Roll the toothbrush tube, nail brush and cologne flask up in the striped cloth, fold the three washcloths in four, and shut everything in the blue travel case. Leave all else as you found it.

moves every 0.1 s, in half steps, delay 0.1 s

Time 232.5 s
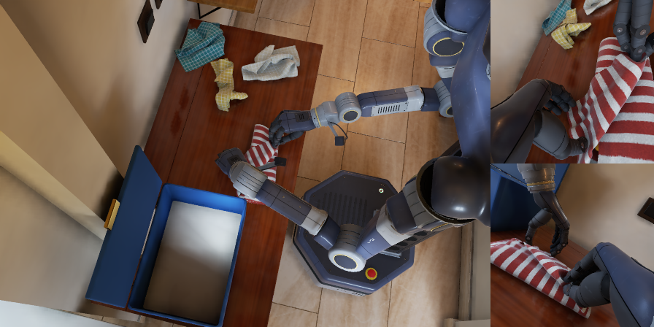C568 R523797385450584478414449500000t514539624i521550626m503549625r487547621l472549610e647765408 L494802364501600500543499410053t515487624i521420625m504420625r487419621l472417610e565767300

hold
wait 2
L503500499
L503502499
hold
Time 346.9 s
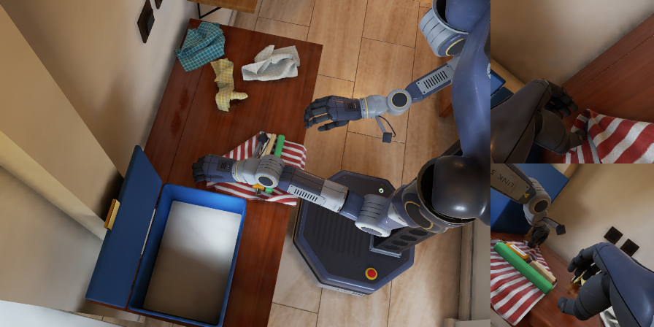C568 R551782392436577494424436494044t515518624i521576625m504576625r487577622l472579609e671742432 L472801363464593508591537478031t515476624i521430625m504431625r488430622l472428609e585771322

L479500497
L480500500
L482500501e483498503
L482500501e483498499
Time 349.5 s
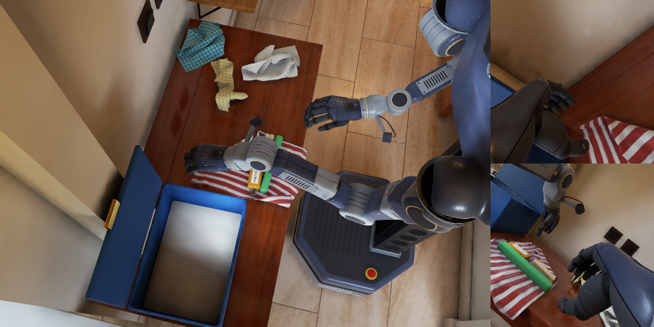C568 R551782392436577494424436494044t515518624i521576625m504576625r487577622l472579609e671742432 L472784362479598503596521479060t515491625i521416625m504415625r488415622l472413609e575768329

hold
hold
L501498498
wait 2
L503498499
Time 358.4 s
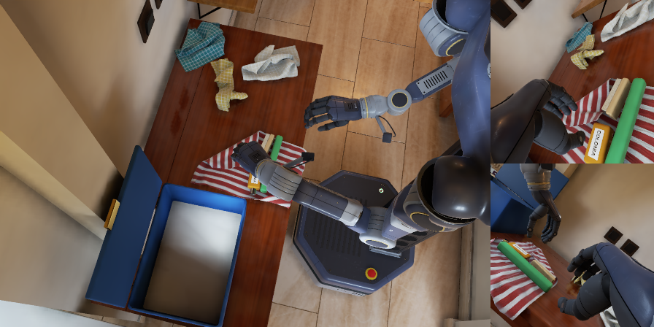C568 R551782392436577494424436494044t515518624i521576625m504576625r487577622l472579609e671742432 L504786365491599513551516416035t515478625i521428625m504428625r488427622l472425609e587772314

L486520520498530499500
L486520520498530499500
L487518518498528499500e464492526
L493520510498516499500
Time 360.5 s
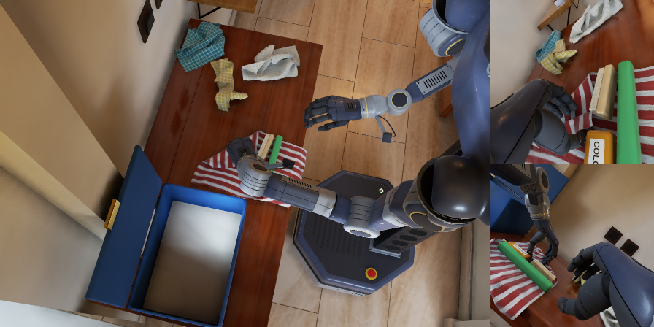C568 R551782392436577494424436494044t515518624i521576625m504576625r487577622l472579609e671743432 L500802375497599513526514404036t515479624i521428625m504428625r488427622l472425609e577770320

L504500495t500495500i500504500m500505500r500506500l500504500
Lt500495500i500504500m500505500r500506500l500505500
L502500496t500496500i500504500m500505500r500506500l500505500
L502500496t500496500i500504500m500505500r500506500l500505500
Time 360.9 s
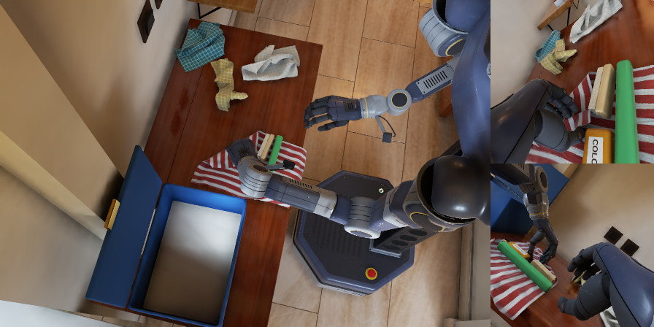C568 R551782392436577494424436494044t515518624i521576625m504576625r487577622l472579609e671743432 L500802374496599513526514404024t515472624i521433625m504435625r488435622l472431609e577770320

L504500495t500496500i500504500m500505500r500506500l500506500
Lt500496500i500504500m500505500r500506500l500506500
L502500496t500495500i500504500m500505500r500506500l500506500
L502500496t500495500i500504500m500505500r500506500l500506500
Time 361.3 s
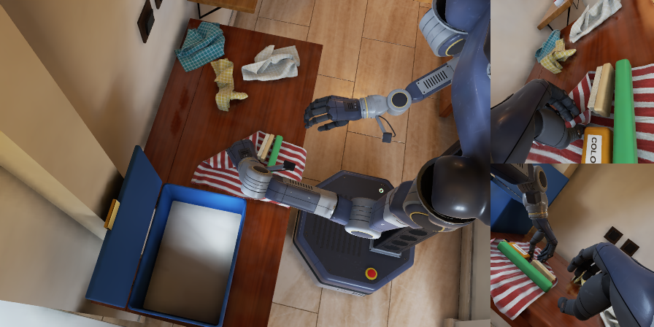C568 R551782392436577494424436494044t515518624i521576625m504576625r487577622l472579609e671743432 L500802374496599513526514404013t515468624i521438625m504441625r488443622l472438610e577771320

L504500495t500495500i500504500m500505500r500506500l500506500
Lt500495500i500504500m500505500r500506499l500506500
Lt500495500i500505500m500506500r500506499l500506500
L501498498t500495500i500505500m500506500l501506500
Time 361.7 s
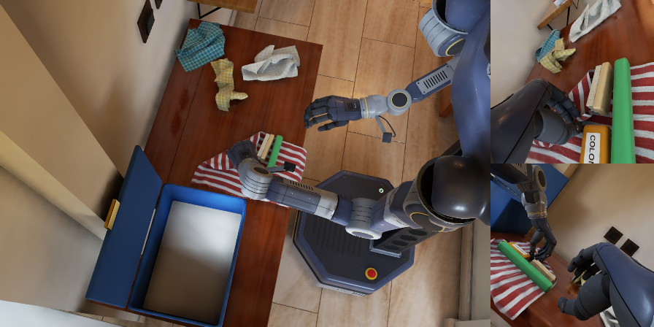C568 R551782392436577494424436494044t515518624i521576625m504576625r487577622l472579609e671743432 L501803373497599513526514404002t515462625i521443625m504447626r487450622l472445610e578771320

Lt500494500i500505500m500506499r500502500l501505500
Lt500494500i500506500
Lt500493499i500506499
Lt500498499i500508498m500503499
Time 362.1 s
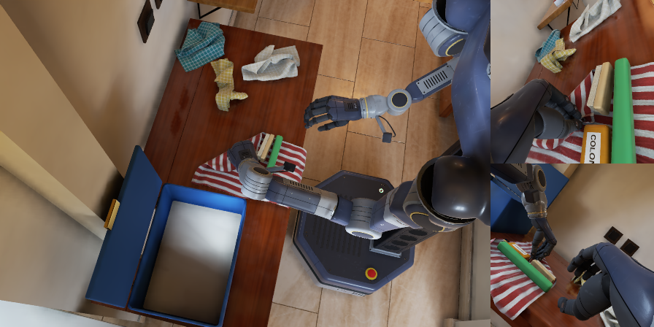C568 R551782392436577494424436494044t515518624i521576625m504576625r487577622l472579609e671743432 L501802373497599513526514404000t515460626i521446627m504451626r487453621l473451610e578771320

Lt501483495i499511497m500506498
Lt502471489i498516494m501508496
Lt504461483i497520491m501510495
Lt504463482i497522490
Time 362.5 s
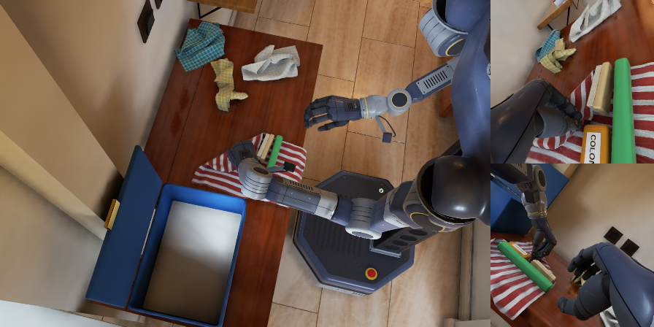C568 R551782392436577494424436494044t515518624i521576625m504576625r487577622l472579609e671743432 L501802373497599513526514404000t515458626i522446627m504453626r487453621l473451610e578771320

hold
L500496500502498501500
L497488503502492501500
L495478506502488501500
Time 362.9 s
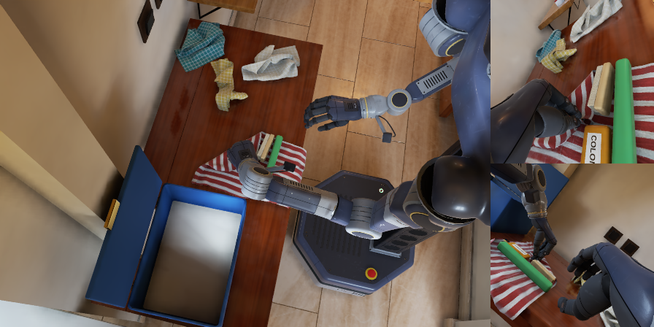C568 R551782392436577494424436494044t515518624i521576625m504576625r487577622l472579609e671743432 L500802373496599514527514405000t514455625i522445627m502454626r487453621l473451610e578771320

L492474507504486502500t505468484
L490474508504486502500
L491474509502484501500
L491474509502484501500
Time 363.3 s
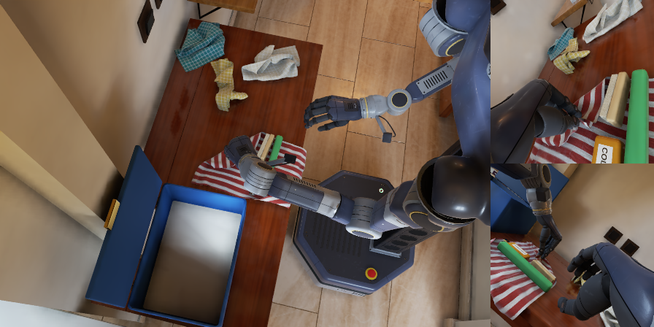C568 R551782392436577494424436494044t515518624i521576625m504576625r487577622l472579609e671743432 L498797375494599515537516409000t514453624i522444627m502453626r487453621l473451610e578771320

L491482511502486501500
L487488514502486501500
L486490516500486500500
L486490516499484502500
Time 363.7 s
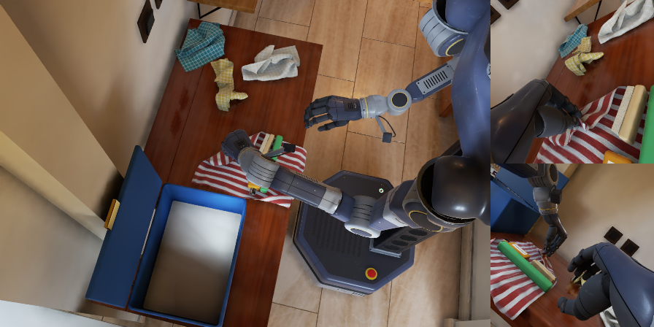C568 R551782392436577494424436494044t515518624i521576625m504576625r487577622l472579609e671743432 L495793378492598515548517414000t514453624i522444627m502453626r487453621l473451610e578770321

L488490517499484502500
L489490515500486500500
L494494508
hold
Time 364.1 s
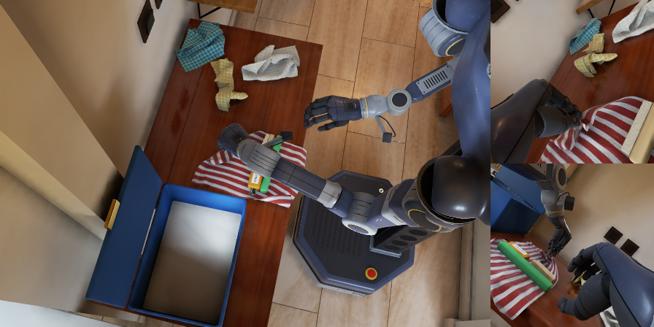C568 R551782392436577494424436494044t515518624i521576625m504576625r487577622l472579609e671743432 L492791382490599514557517419000t514453624i522444627m502453626r487453621l473451610e576770323

hold
hold
hold
hold
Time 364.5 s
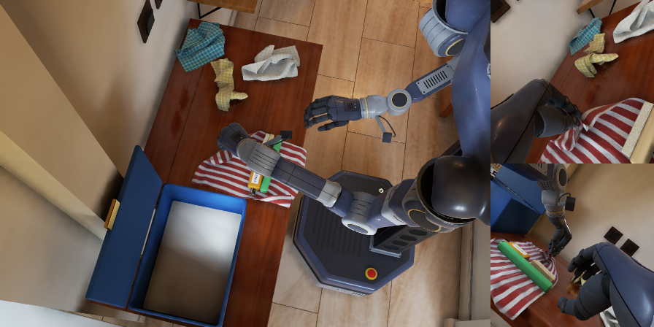C568 R551782392436577494424436494044t515518624i521576625m504576625r487577622l472579609e671743432 L492791382490599514557517419000t514453624i522444627m502453626r487453621l473451610e576770323

hold
hold
hold
hold
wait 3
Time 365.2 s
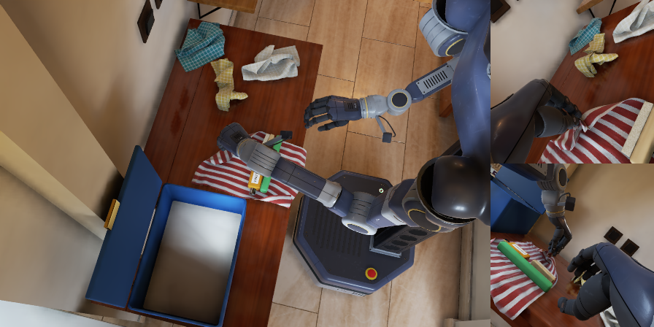C568 R551782392436577494424436494044t515518624i521576625m504576625r487577622l472579609e671743432 L492791382490599514557517419000t514453624i522444627m502453626r487453621l473451610e576770323

hold
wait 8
L494500508500494500500
L487500518500488500500
L485502524501486503500
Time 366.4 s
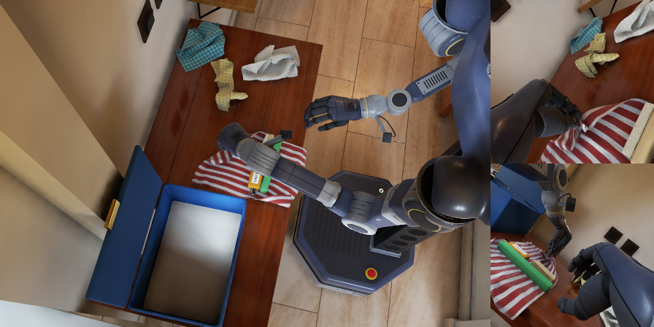C568 R551782392436577494424436494044t515518624i521576625m504576625r487577622l472579609e671743432 L491791382490599514558517421000t514452624i522444627m502453626r487453621l473451610e576770323

L485504524501486503500
L486502522500486500500
L484502521500484500500
L484502521500484500500
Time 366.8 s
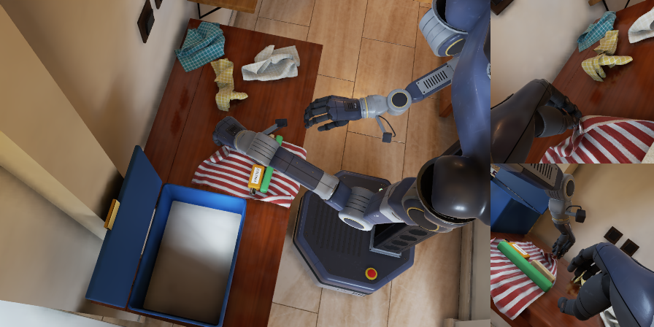C568 R551782392436577494424436494044t515518624i521576625m504576625r487577622l472579609e671743432 L488792388488599513566517427000t513452624i522444627m502453626r487453621l473451610e574769326

L486502522500486500500
L484502521500486500500
L484504521499486502500m503509494
L486510522501486503500
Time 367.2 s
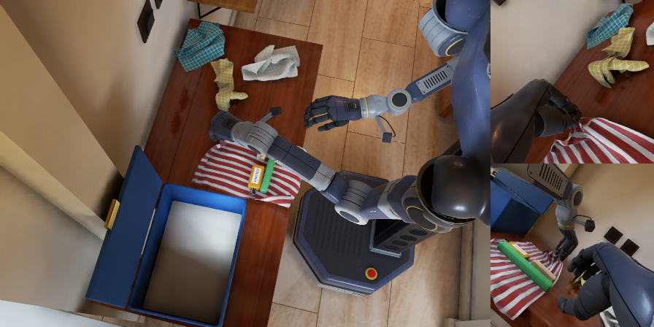C568 R551782392436577494424436494044t515518624i521576625m504576625r487577622l472579609e671742432 L484793393488599511575517435000t513451624i522444627m502452626r487453621l473451610e572767330

L486516522502486501500
L484516521500486500500t505472485
L483516519500486500500
L485516519500488500500
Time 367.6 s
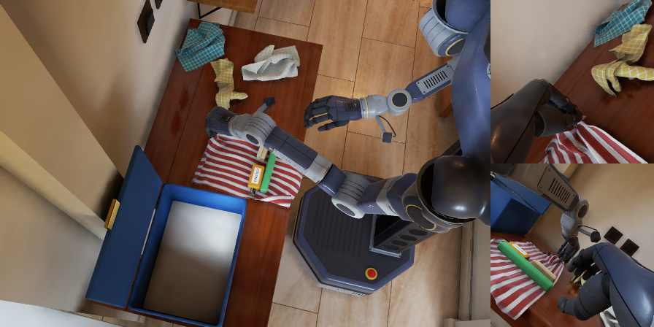C568 R551782392436577494424436494044t515518624i521576625m504576625r487577622l472579609e671742432 L480796398486599510581517444000t514449623i523445627m503451626r487453621l473451610e570765334

L486516522499488502500
L484516521501486503500
L485516518502486501500
L493508510
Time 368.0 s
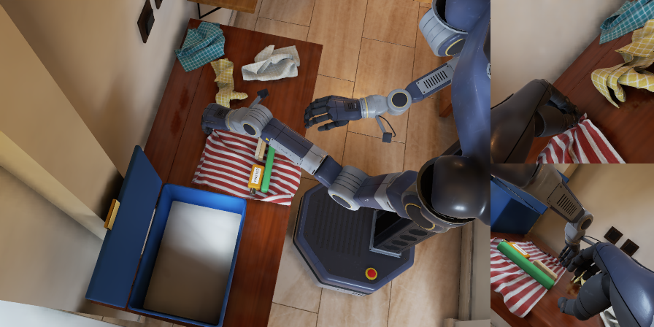C568 R551782392436577494424436494044t515518624i521576625m504576625r487577622l472579609e671742432 L476800403485598508586517452000t514449623i522445627m503451626r487453621l473451610e567763338

L498500504
hold
hold
hold
hold
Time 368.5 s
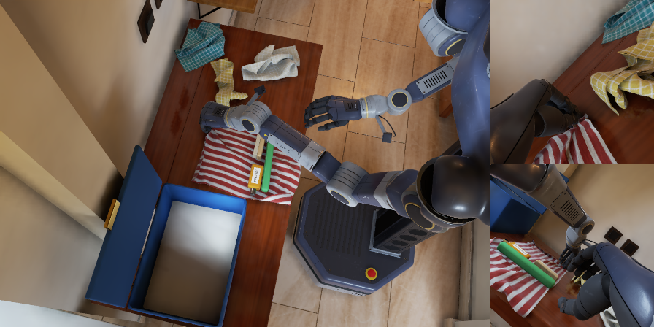C568 R551782392436577494424436494044t515518624i521576625m504576625r487577622l472579609e671742432 L475802405485598508588517455000t514449623i522445627m503451626r487453621l473451610e567762340

L500500496
hold
hold
hold
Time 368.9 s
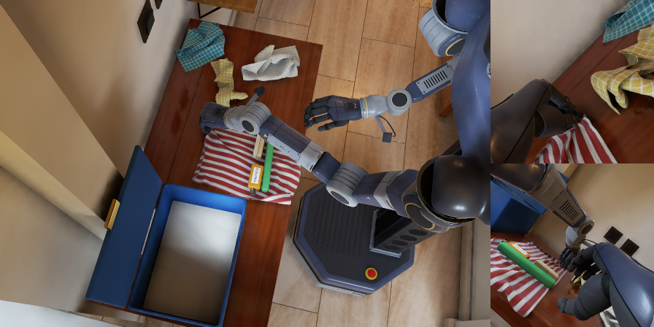C568 R551782392436577494424436494044t515518624i521576625m504576625r487577622l472579609e671742432 L474802404485598508588517455000t514449623i522446627m503451626r487453621l473451610e567762340

hold
L497498501t505473486
L492498503t504485493i498514495m501503497r499493501l499495500
L489498504t502510500i500495499m501491498r499483502l497485501
